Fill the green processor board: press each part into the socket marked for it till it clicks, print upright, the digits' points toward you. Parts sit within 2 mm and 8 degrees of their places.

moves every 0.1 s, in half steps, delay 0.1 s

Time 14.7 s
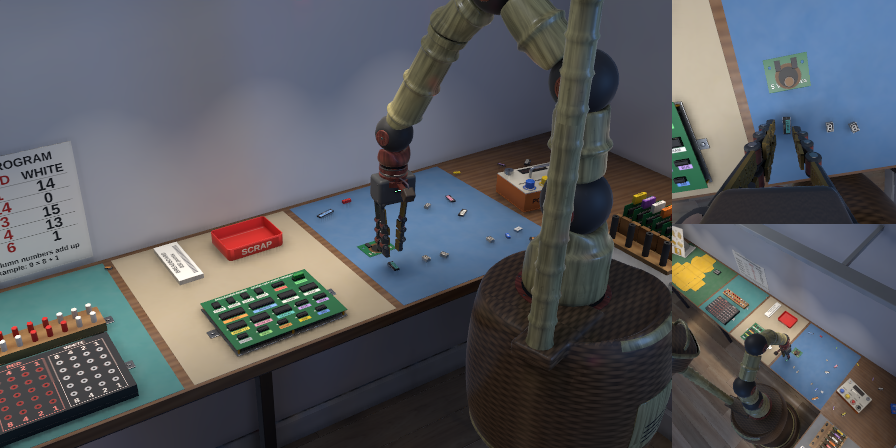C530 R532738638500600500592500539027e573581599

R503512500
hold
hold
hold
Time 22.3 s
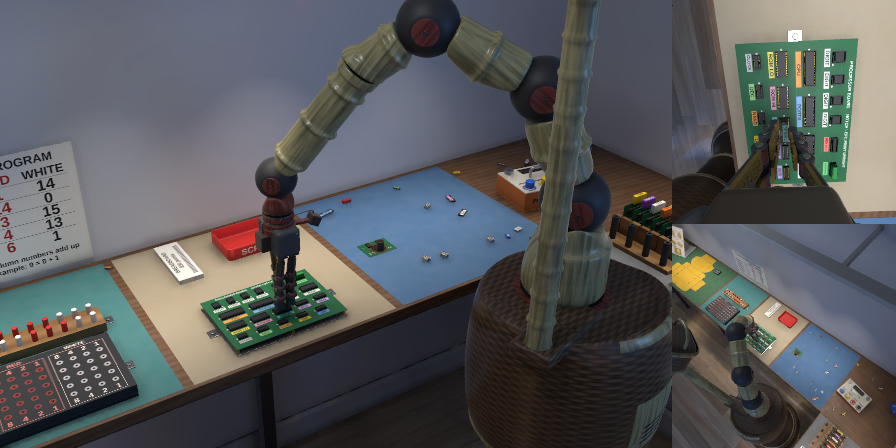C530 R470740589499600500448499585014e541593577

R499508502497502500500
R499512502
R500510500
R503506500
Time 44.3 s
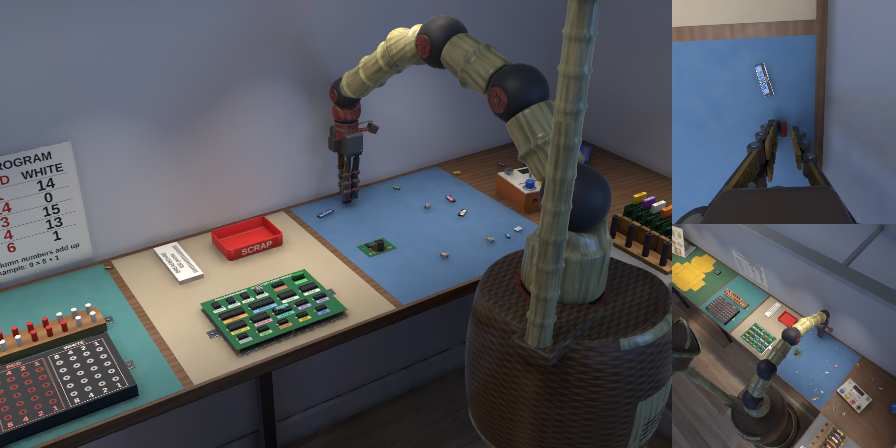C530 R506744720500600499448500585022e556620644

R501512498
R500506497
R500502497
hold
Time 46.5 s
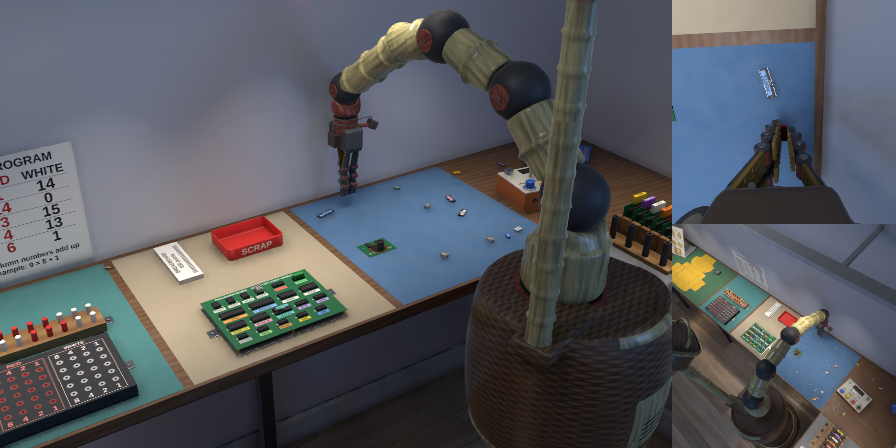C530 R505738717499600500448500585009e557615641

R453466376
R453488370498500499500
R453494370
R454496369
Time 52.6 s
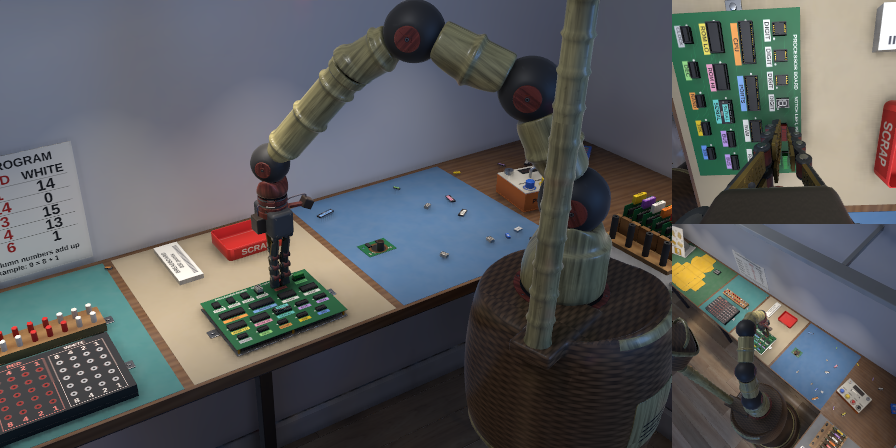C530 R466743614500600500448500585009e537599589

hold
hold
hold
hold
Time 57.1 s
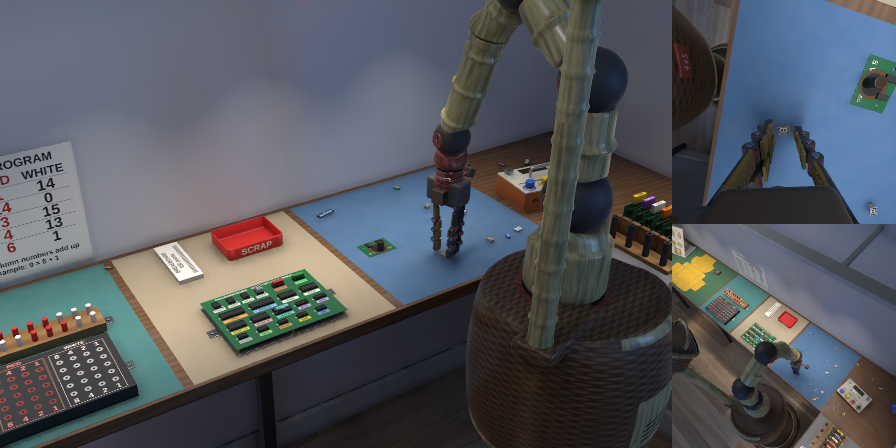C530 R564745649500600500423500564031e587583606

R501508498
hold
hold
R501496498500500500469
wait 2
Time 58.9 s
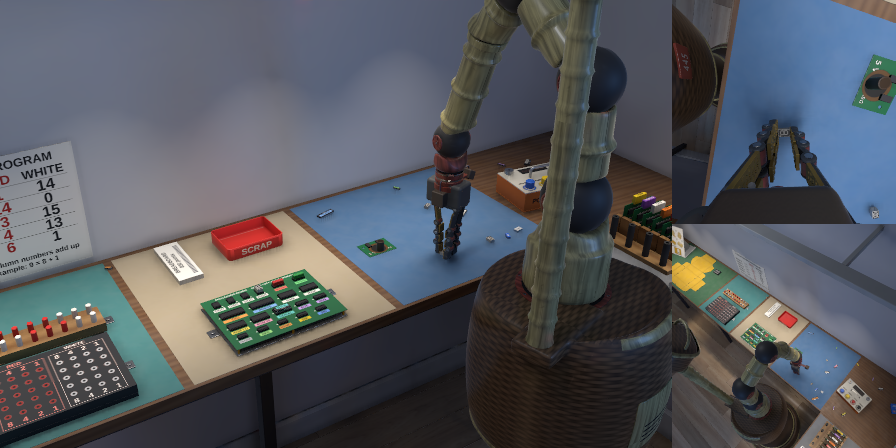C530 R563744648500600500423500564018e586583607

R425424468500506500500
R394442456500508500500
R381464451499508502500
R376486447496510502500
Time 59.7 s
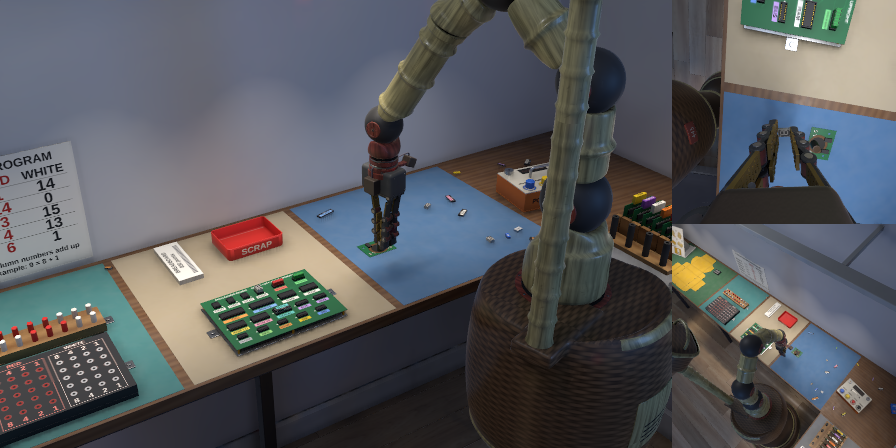C530 R523730633502600501431500573018e575578592

R375498449499512504500
R375498449499512504500
R375498449499512502500
R378498448499510502500
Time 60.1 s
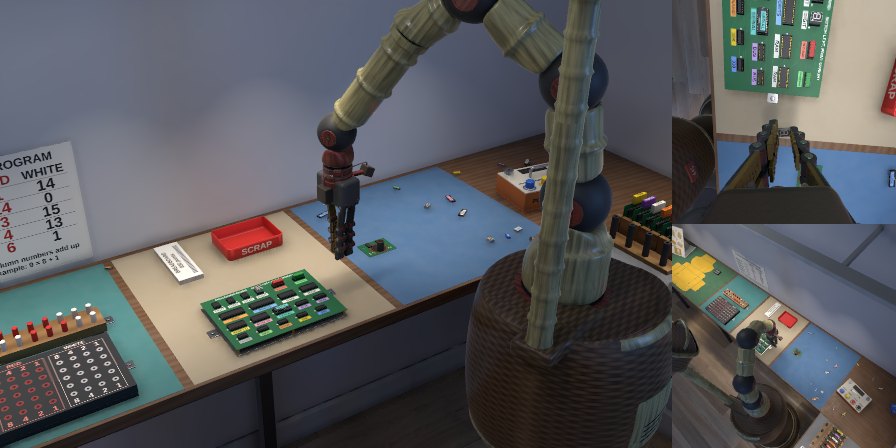C530 R498730622501600501438500578018e562582590

R381500451499510502500
R379498449499510504500
R379498449498510503500
R382500452499508502500
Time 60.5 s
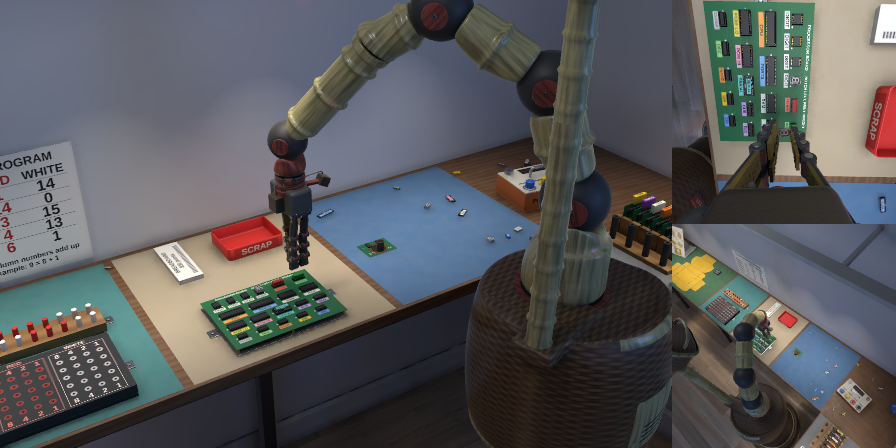C530 R473730613501600501443500582018e548589587

R393506455499508502500
R410516462
R433526472
R460530483
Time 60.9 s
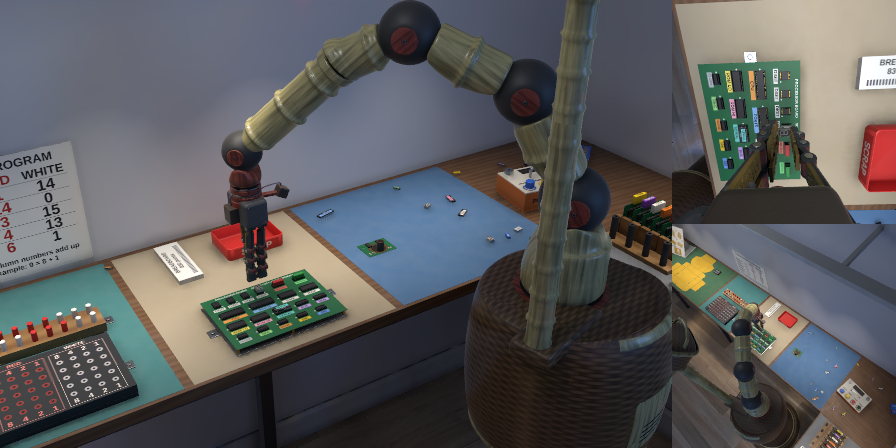C530 R452733604501600500447501585018e535598584

R482530493500502503500
R497522498
R503512500
R503504500
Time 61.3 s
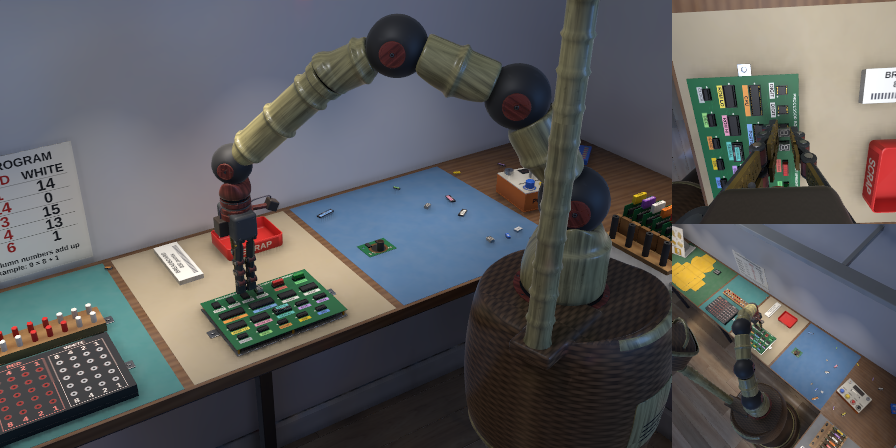C530 R448738603500600500448500585018e529604583

hold
R503498500
hold
hold
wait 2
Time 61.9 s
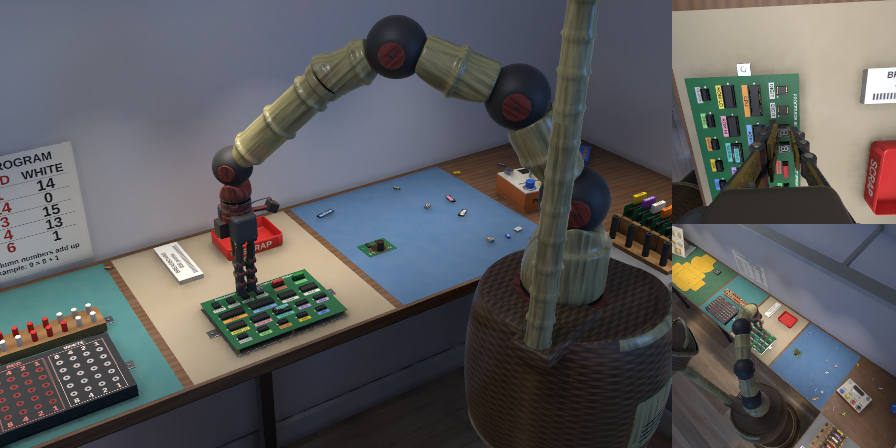C530 R448739603500600500448500585018e529604583

R504494501
hold
hold
hold
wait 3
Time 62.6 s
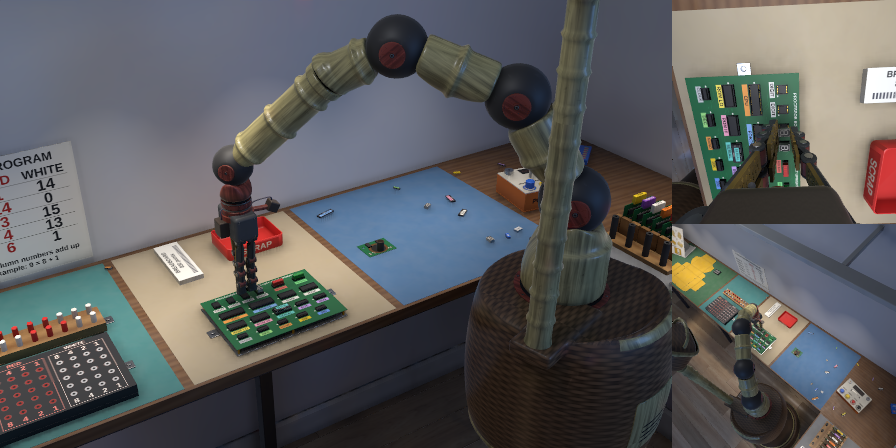C530 R448739603500600500448500585018e529604583

hold
R504504501
R504510501
R504512501
R503506500
R503504500
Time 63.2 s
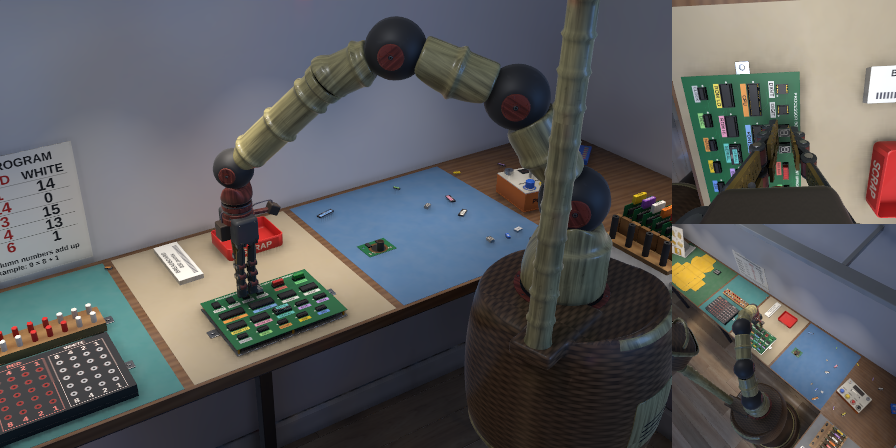C530 R448741603500600500448500585018e528605584

R504504498
R503508500
R503512500
R503520500
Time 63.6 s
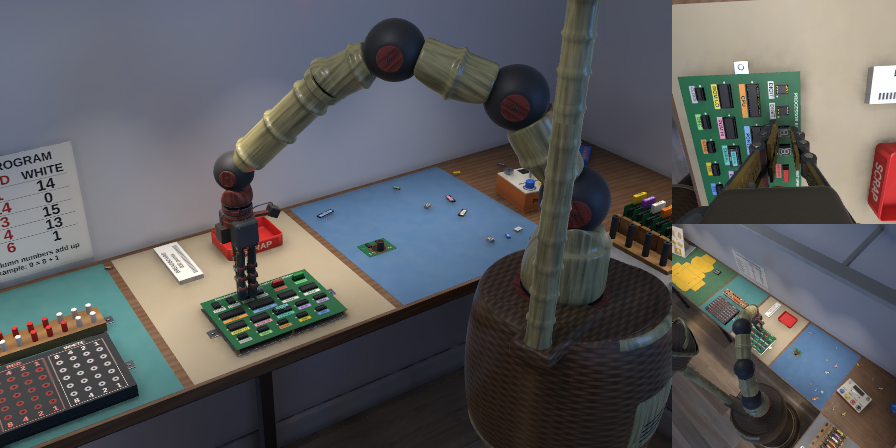C530 R448742603500600500448500585018e528606584

R503526500
R503534500
R503536500
R503526500
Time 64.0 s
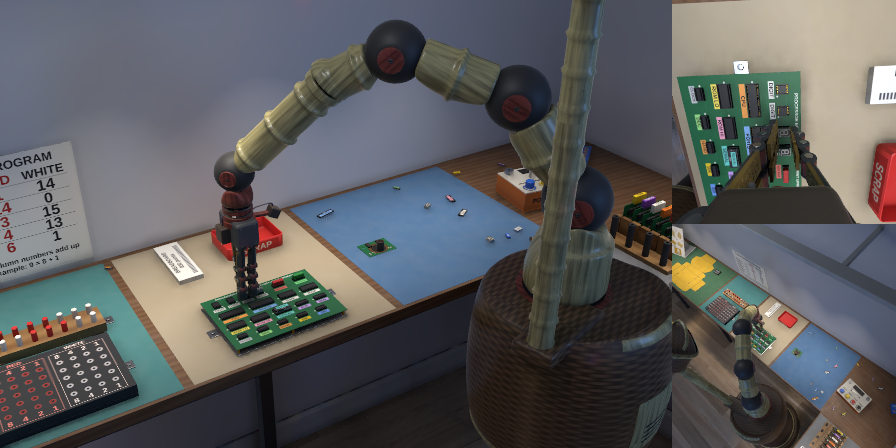C530 R448742603500600500448500585018e527607584

R503514500
R503504500
R503496500
R503494500
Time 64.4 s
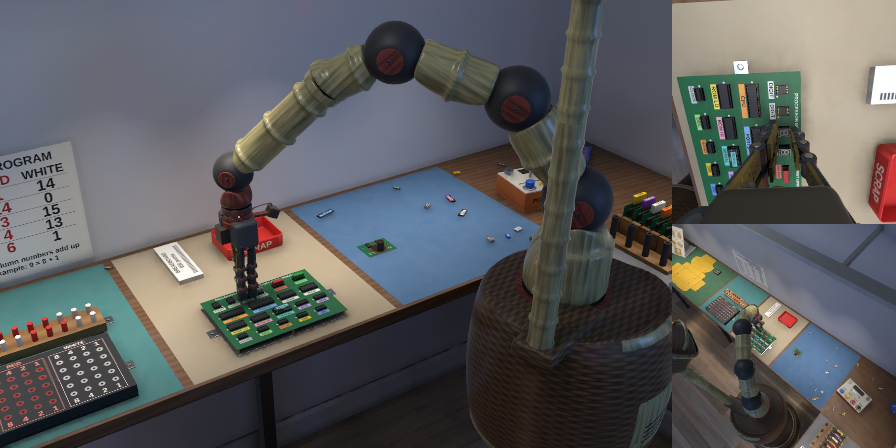C530 R448742603501600500448500585018e527607584

R503492500
R503490500
hold
hold
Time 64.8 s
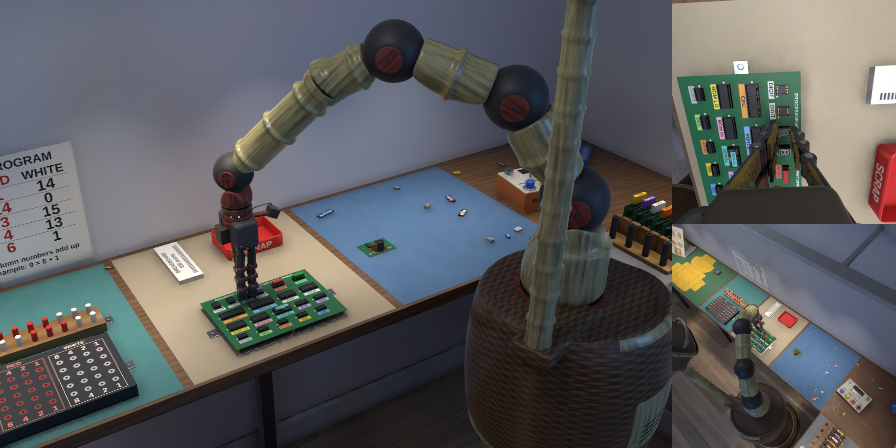C530 R448742603500600500448500585018e528606584

R503494500
R503496500500500500510
R503496500500500500509
hold
hold
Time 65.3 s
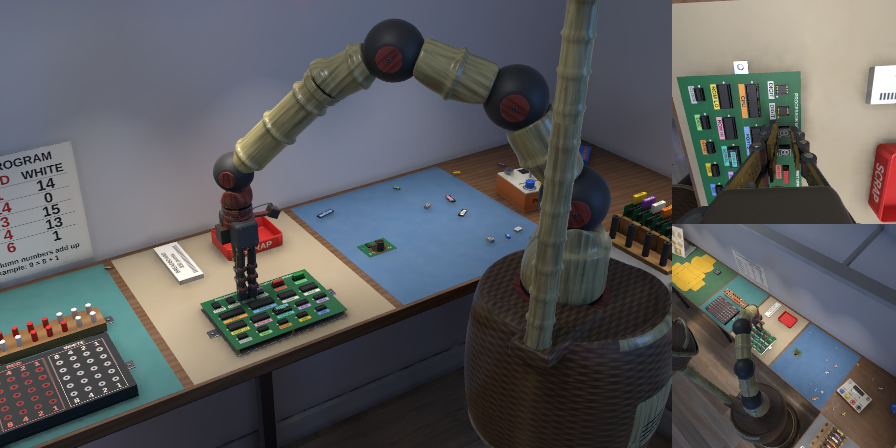C530 R448742603500600500448500585018e528606584

hold
hold
R504494501
R506470505500504500500
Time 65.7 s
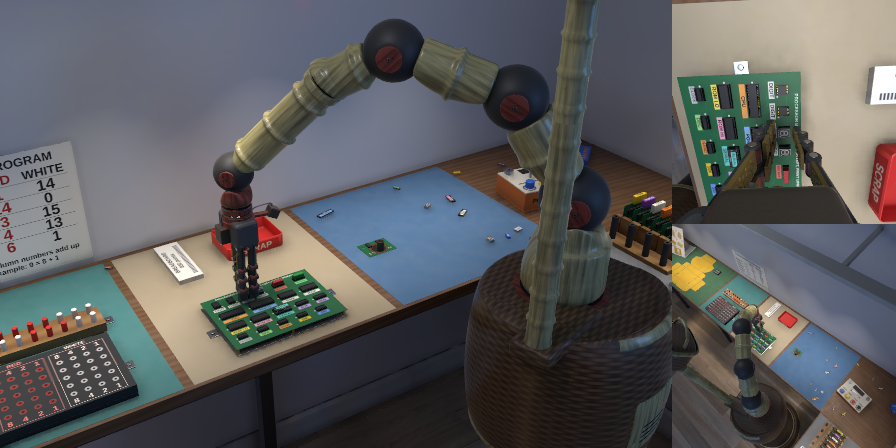C530 R448742603500600500448500585027e528606584

R509444515499514502500
R521434545499534502500
R536450577500554500500
R545472597500568500500
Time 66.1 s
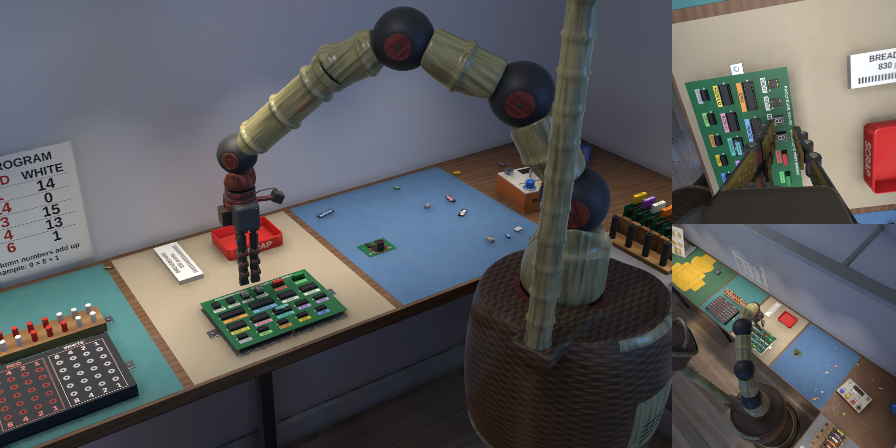C530 R451733609500600500461500592027e532601585

R544486599500574500500
R540494591501574498500
R537496586501572498500
R538498581501574498500
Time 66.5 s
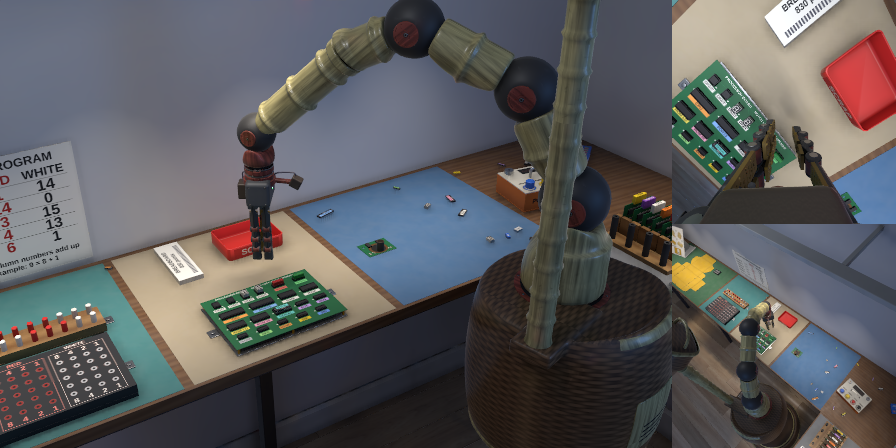C530 R459731628500600500511500599027e537599594

R538496581500576500500
R537496578500576500500
R536496577501574498500
R534496576501572498500
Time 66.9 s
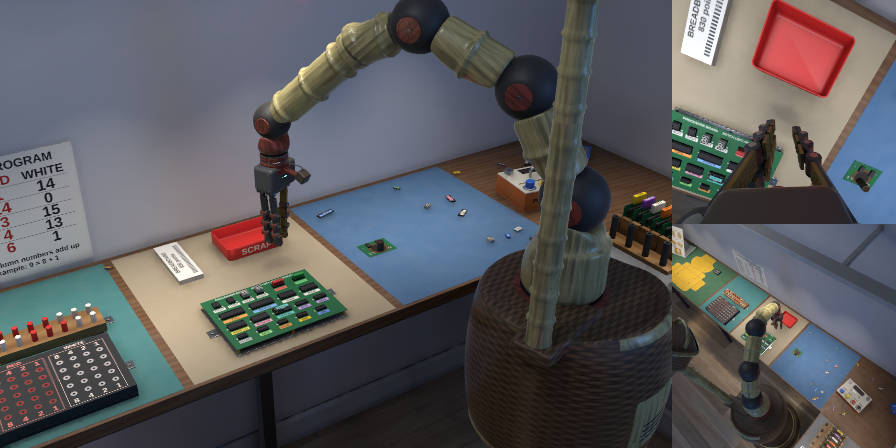C530 R466731644500600499559501581027e540599602

R533496575503572500500
R535496574502574501500
R537496576500576500500
R536496577500576500500
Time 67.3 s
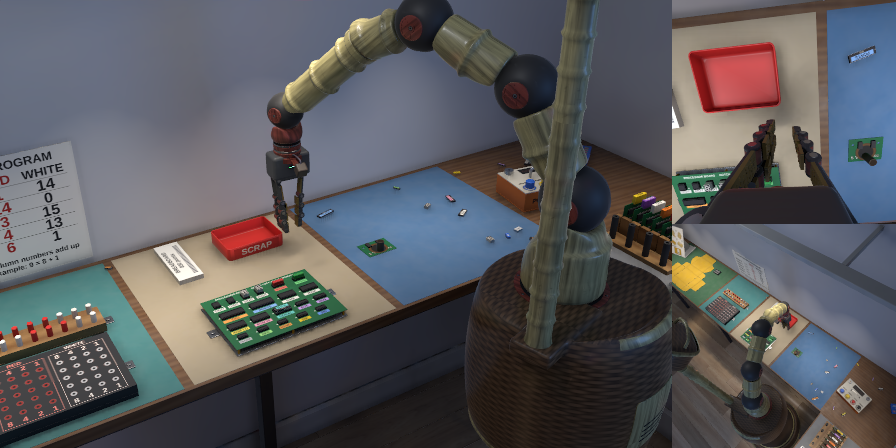C530 R473731659500600500591500541027e543600609

R534496579501574498500
R538496581501574498500
R539496585501574498500
R541498589502576501500
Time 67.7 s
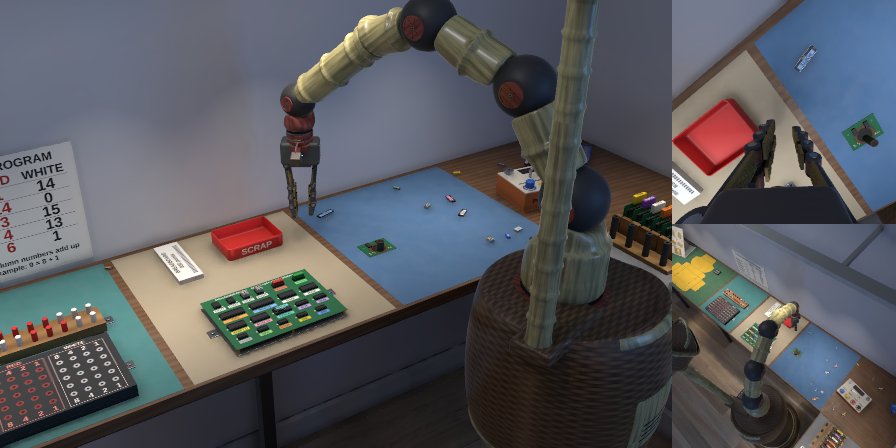C530 R480731675501600499599499490027e546603617

R540500594502574501500
R543506591500568500500
R541514587501558498500
R534526573503542500500
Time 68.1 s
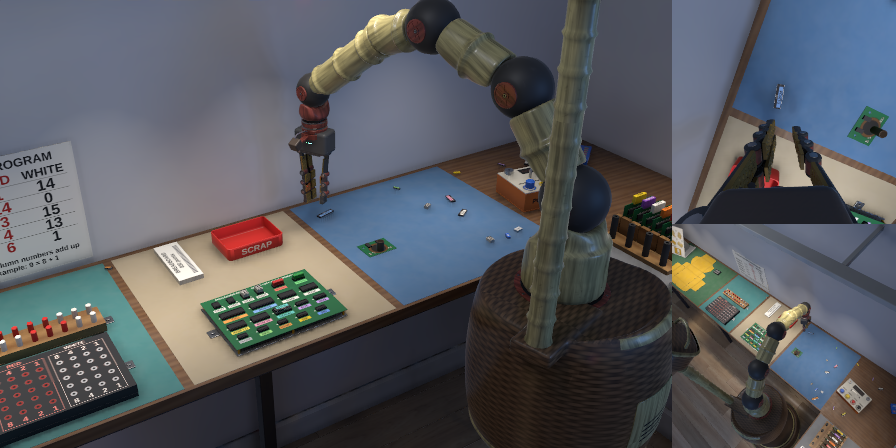C530 R488732693500600499583499444027e549607627

R525536556503526500500
R516538531
R508534512
R503522500502500501500
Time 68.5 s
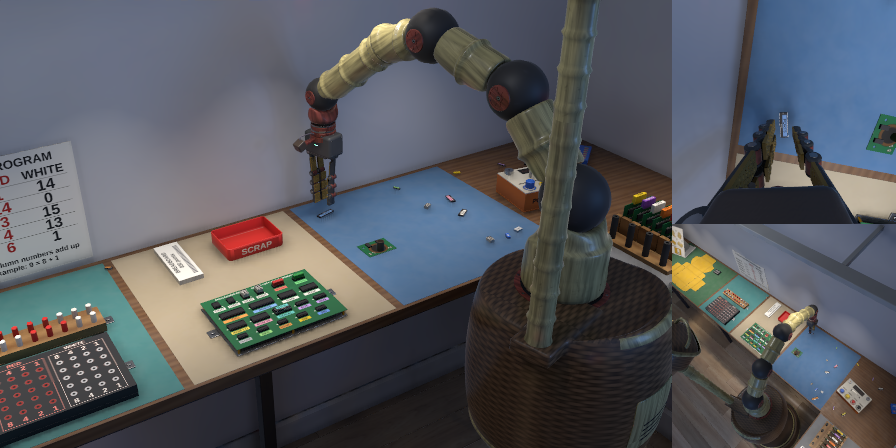C530 R492739704501600499572499431027e550614634

R501510498
R501500498
hold
hold
hold
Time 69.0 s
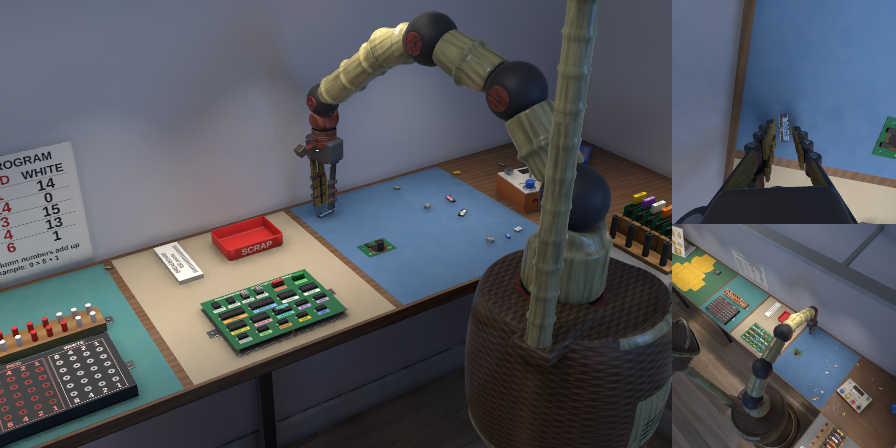C530 R492742704500600500572500431027e550616635

hold
R500496497
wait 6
R502508497
R501518496
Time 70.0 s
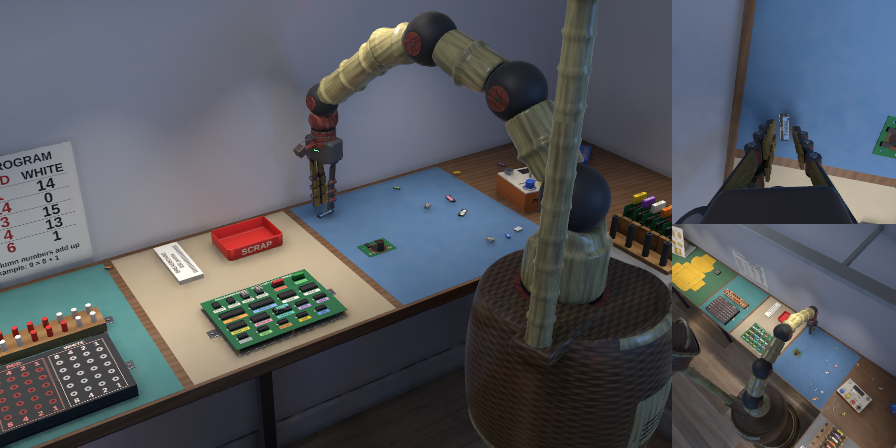C530 R492742703500600500572500431027e549616635

R501524496
R500518500
R501512498
R503506500
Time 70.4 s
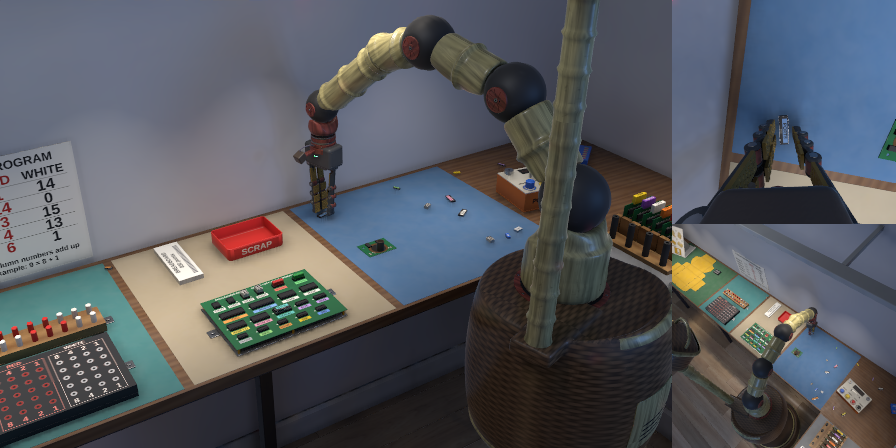C530 R492746703500600500572500431027e549618636

R502502497
hold
R501498498500500500473
hold
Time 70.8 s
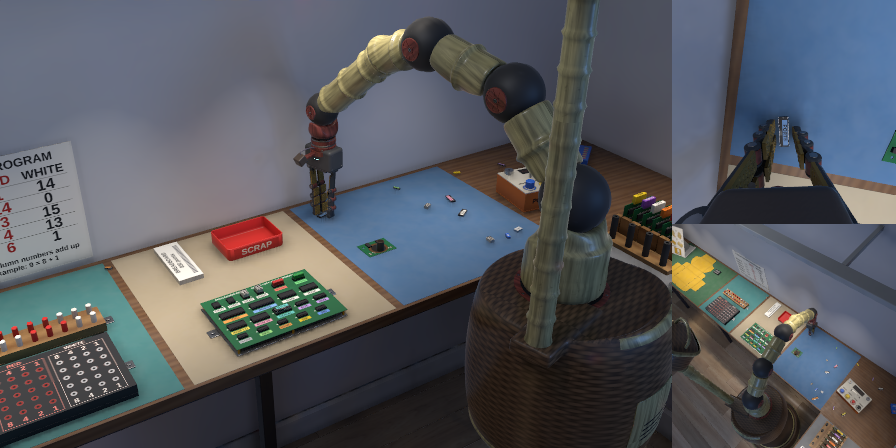C530 R492748703500600500572500431027e548619636

hold
hold
hold
hold
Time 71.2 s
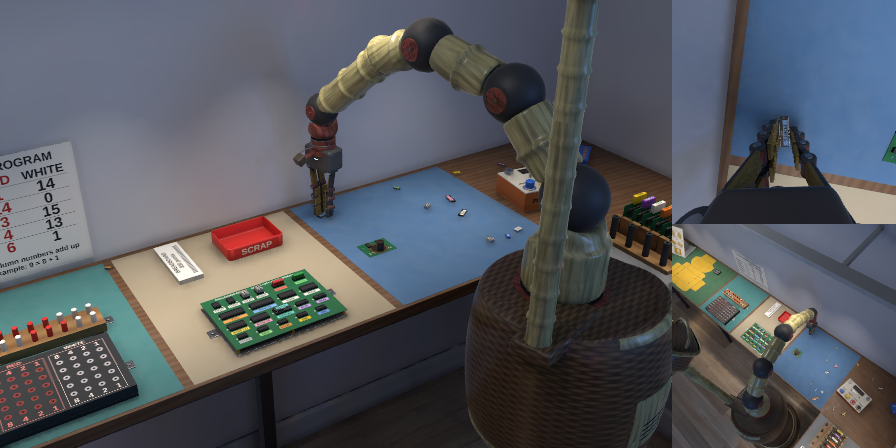C530 R491748703500600500572500431016e548619636

hold
hold
hold
hold
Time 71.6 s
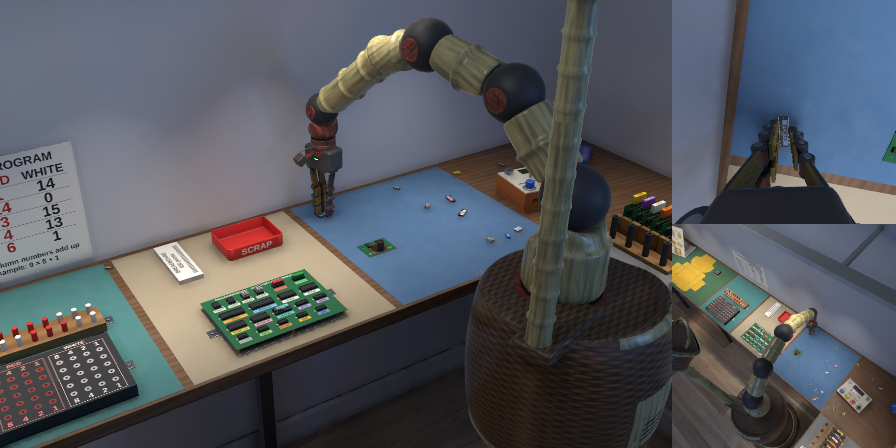C530 R491748703500600500572500431015e548619636

R502468497500496500500
R500440490500488500500
R490418464500470500500
R484424433500450500500
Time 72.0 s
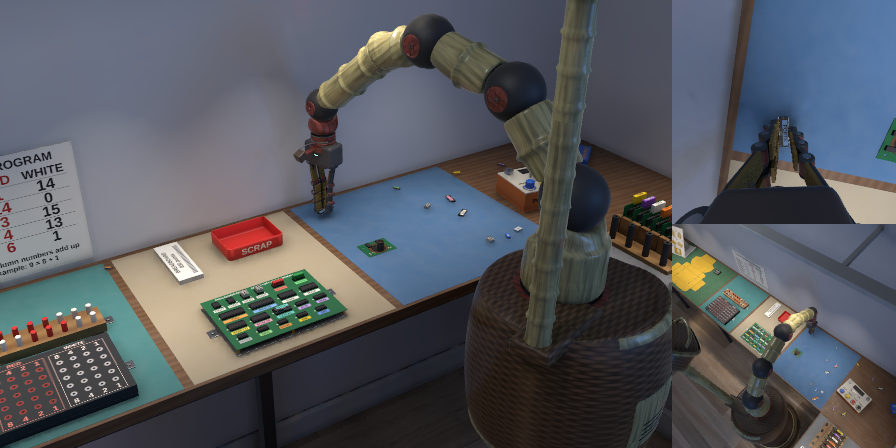C530 R491743703500600500575500433014e549616635

R474444410500434500500
R472464401498428499500
R470484399498426499500
R471490405497424500500
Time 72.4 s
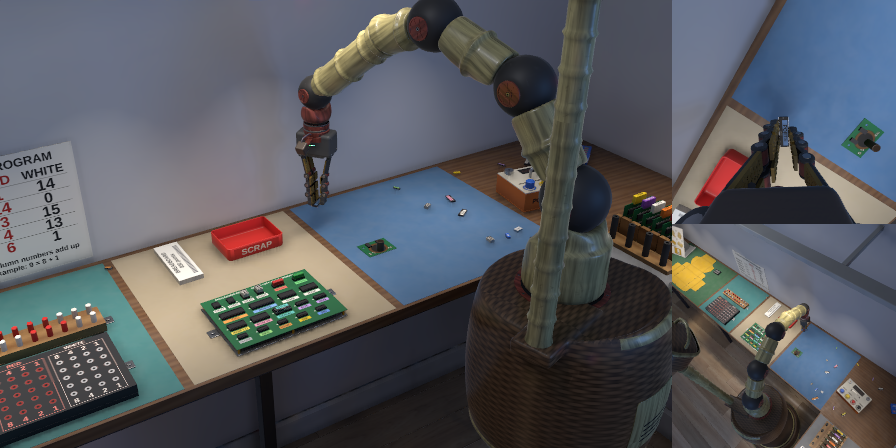C530 R487731687500600501595500469014e550605624

R475496406497424500500
R477496410499424502500
R477496413499424502500
R476496414500422500500
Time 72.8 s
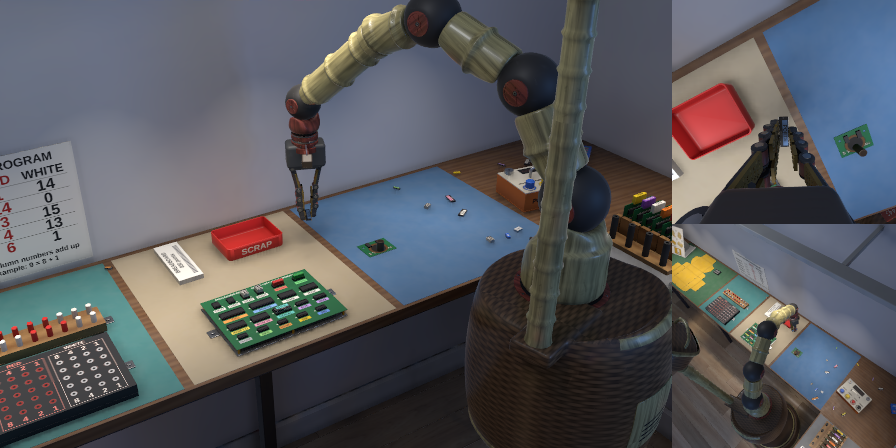C530 R481731668500600500598500521014e548600614

R478498416500424500500
R478498418500426500500
R479494417497426500500
R478496416497424500500
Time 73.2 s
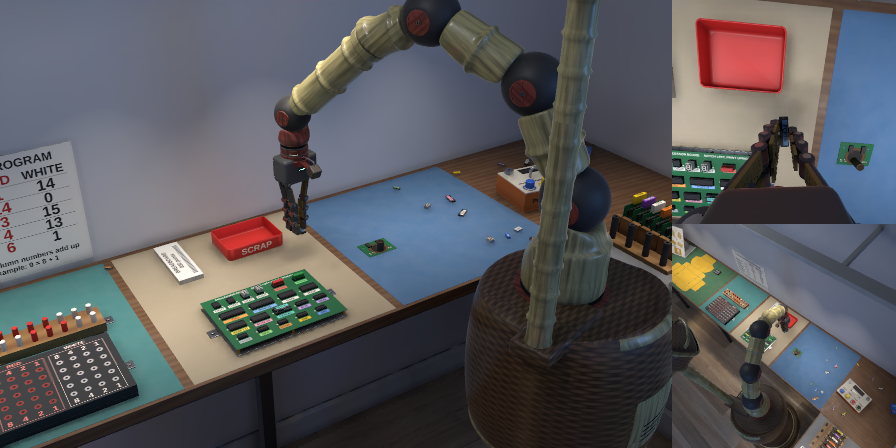C530 R475731651500600501574499567014e546597605

R478496416499424502500
R476496414499424502500
R477496410499424502500
R477498404500424500500
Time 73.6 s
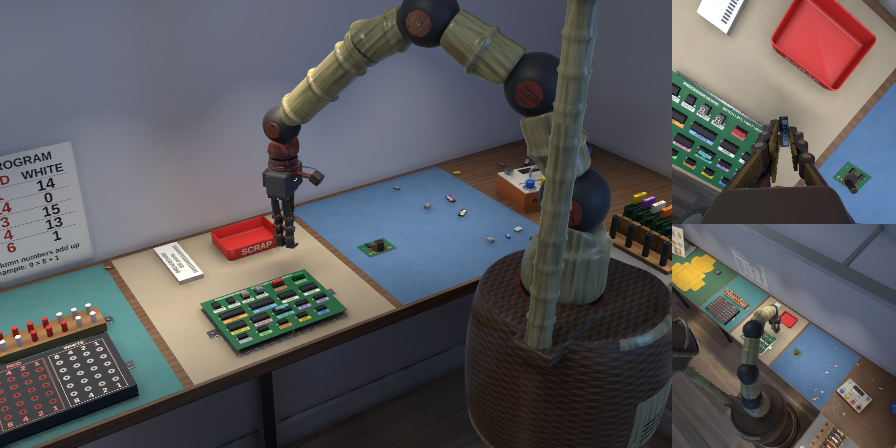C530 R470731634500600500529500596014e544595597

R473496402500424500500
R472496401500428500500
R472500401497434500500
R474506405497442500500
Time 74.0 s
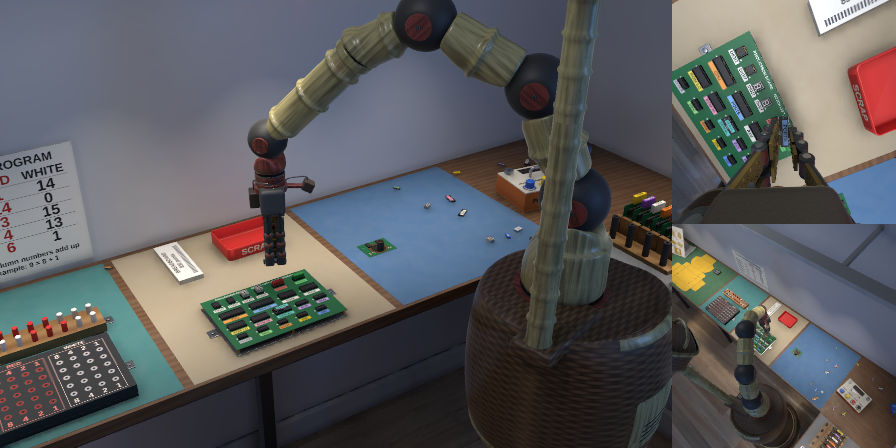C530 R464731615500600501478499597014e541594588

R478514418499458502500
R484524436499474502500
R493530461
R497530482
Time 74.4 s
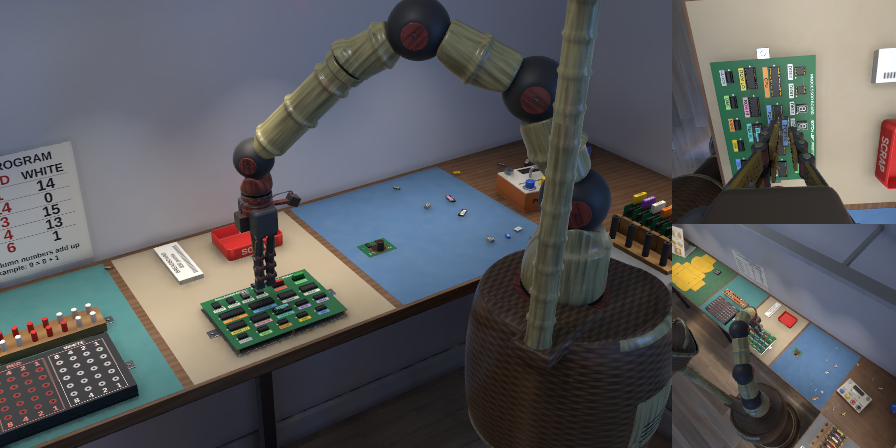C530 R459734598500600500449500586014e537596580

R501522496
R503512500
hold
hold
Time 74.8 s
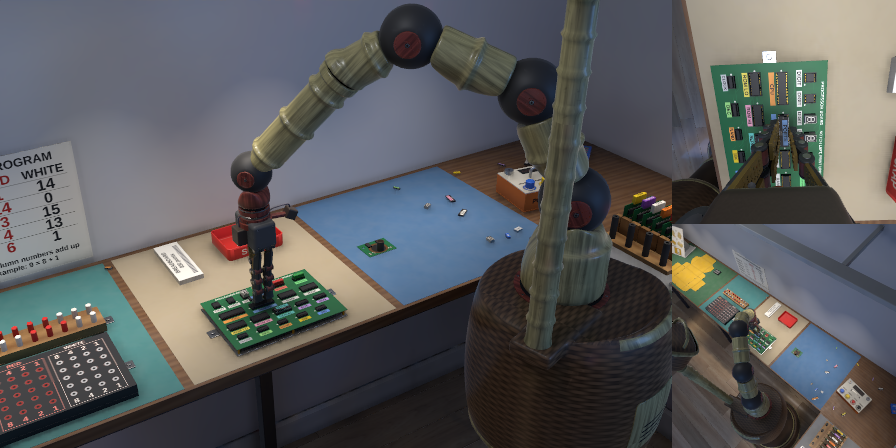C530 R458739595500600500448500585014e535599580

hold
hold
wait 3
R504496501
hold
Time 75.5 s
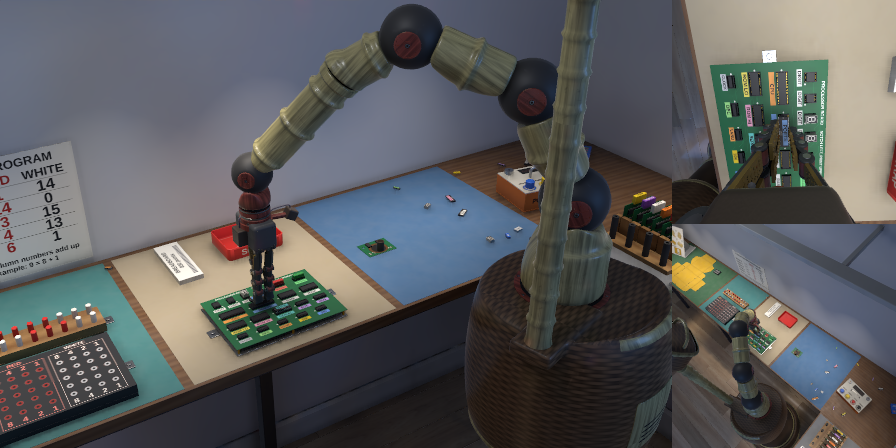C530 R458740595500600500448500585014e535599580

hold
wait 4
R504502501
R504508501
R504512501
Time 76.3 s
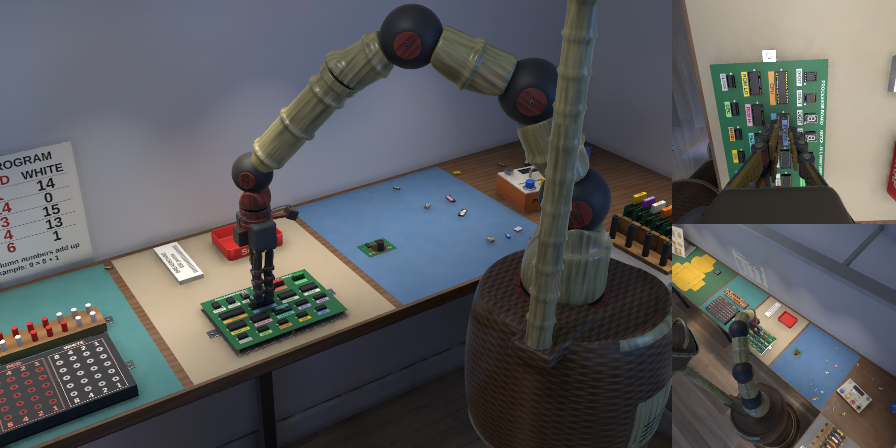C530 R458740596500600500448500585014e535599580

R502508501
R503506500
R503504500
R503504500
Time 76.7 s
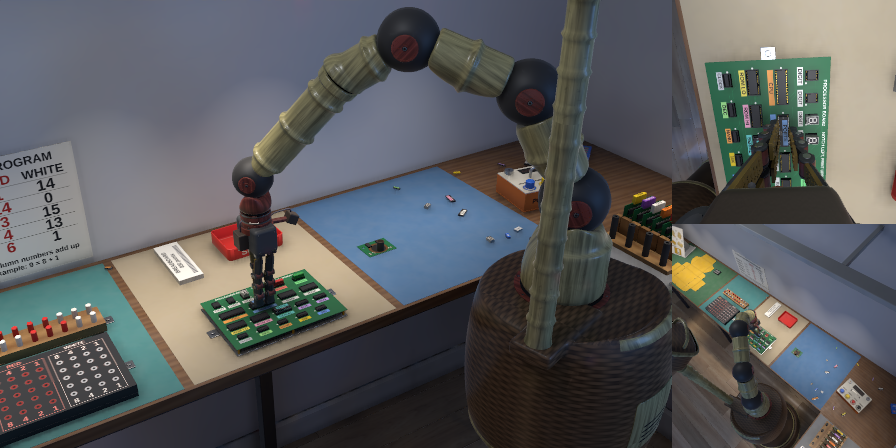C530 R458742596500600500448500585014e534600580

R503504500
Re482508501
hold
R503504500500500500500
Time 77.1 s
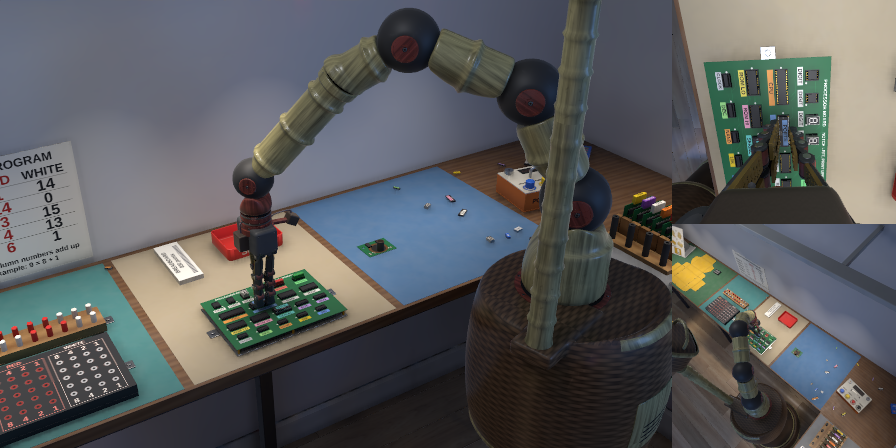C530 R458743596500600500448500585014e533601580

hold
hold
R503500500
R504498501500500500510
R504496501500500500506
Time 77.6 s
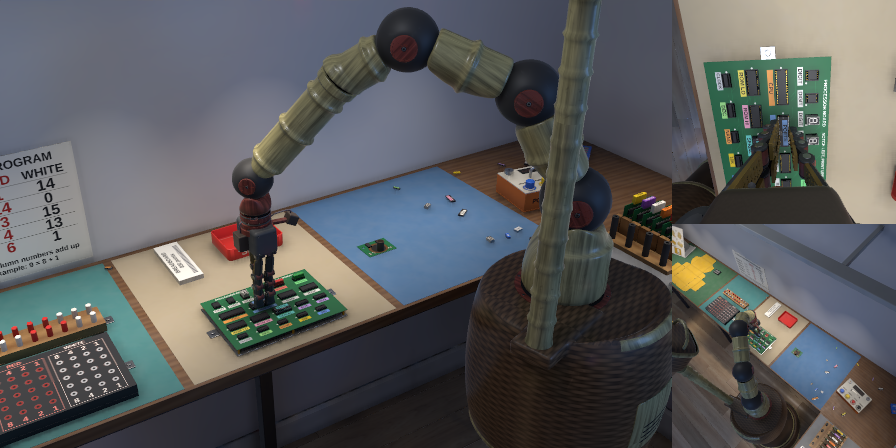C530 R458743596500600500448500585014e533600580

hold
hold
hold
hold
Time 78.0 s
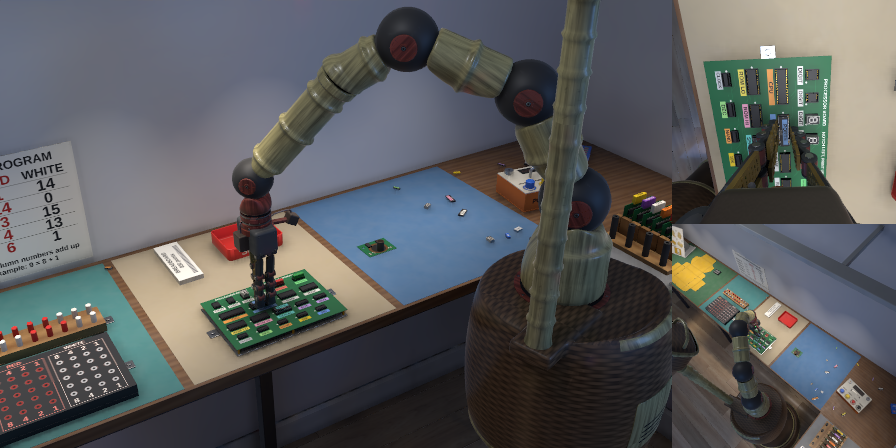C530 R459743596500600500448500585020e533600580

hold
R503488500
R503482500
R500484500
R500494500
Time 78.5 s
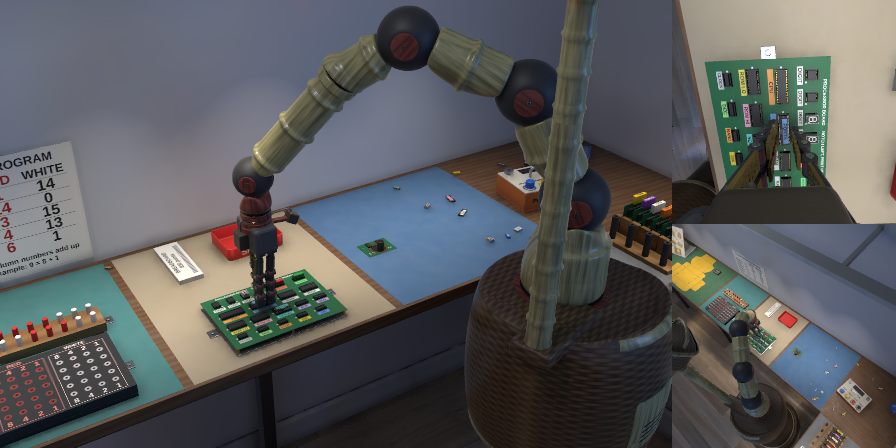C530 R459741596500600500448500585020e534599580

hold
hold
hold
R503496500500498500480
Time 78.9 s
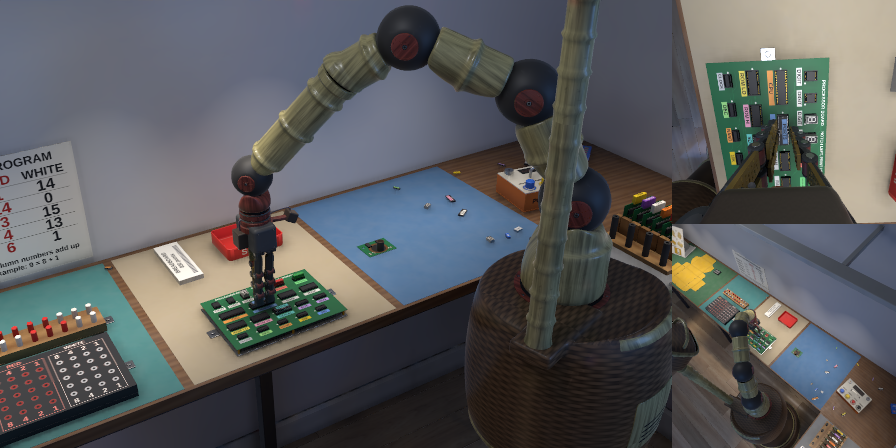C530 R458741596500600500448500585020e534600580

hold
R503496500
hold
hold
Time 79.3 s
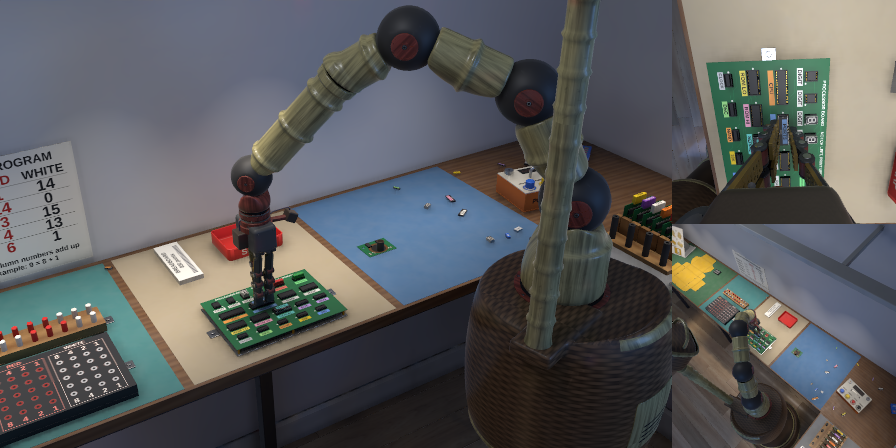C530 R458741596500600500447500585011e534600580

hold
hold
hold
R503498500
